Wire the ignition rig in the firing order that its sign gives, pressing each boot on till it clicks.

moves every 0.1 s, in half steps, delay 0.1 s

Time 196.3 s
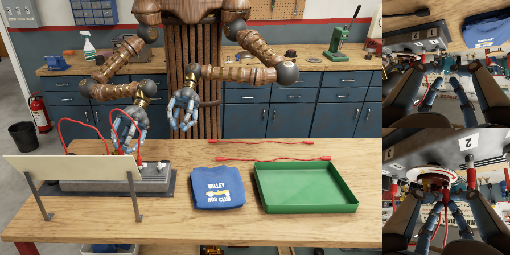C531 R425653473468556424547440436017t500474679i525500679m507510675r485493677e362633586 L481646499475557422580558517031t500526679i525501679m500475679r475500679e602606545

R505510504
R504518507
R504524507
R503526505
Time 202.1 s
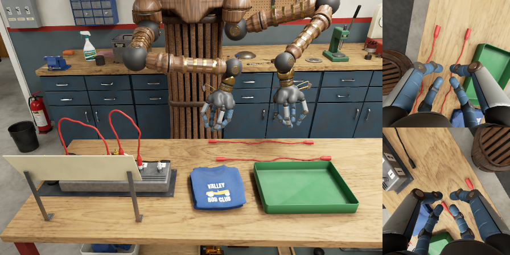C531 R520664527468594491593533513032t500474679i525500679m500525679r475500679e440580535 L611662525522596485583473451031t500526679i525501679m500475679r475500679e659544607

R534532531525478511500e571502508 L543534524514516476500
R531536533525476511500e568512510 L538542526515518478500
R525536532523476512500 L533542525515518478500e491550448
R519534528520480511500 L525538523513514479500e499568454
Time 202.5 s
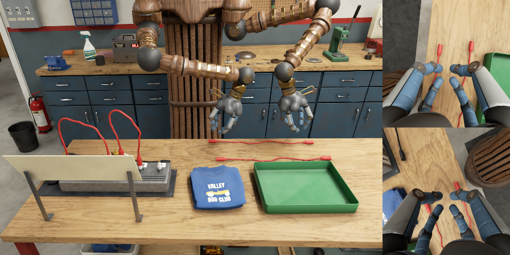C531 R528671533460592502586537536032t500474679i525500679m500525679r475500679e455581537 L622670530536593492571467437031t500526679i525501679m500475679r475500679e657545601

R515532526519482510500e552526514 L516536521511512482500e493560451
R508528523514486508500e544512512 L510530517508510486500
R505522518510488506500e534506511 L503522514507508489500
R502516512509492504500e528510509 L499516510505506493500
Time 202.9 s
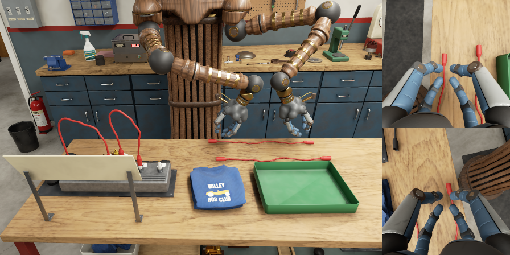C531 R531678539452587509577537552032t500474679i525500679m500525679r475500679e465585539 L627678534548588495559464428031t500526679i525501679m500475679r475500679e657553597

R501510509505496501500e515514505 L500512507503504494500
hold
hold
hold
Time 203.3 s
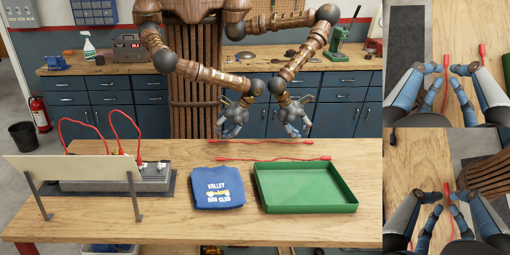C531 R532680540450586511574536557032t500474679i525500679m500525679r475500679e468585540 L628681535551586496555464425031t500526679i525501679m500475679r475500679e655555593

hold
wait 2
L497500502
R495502503 L495500503
L495500503
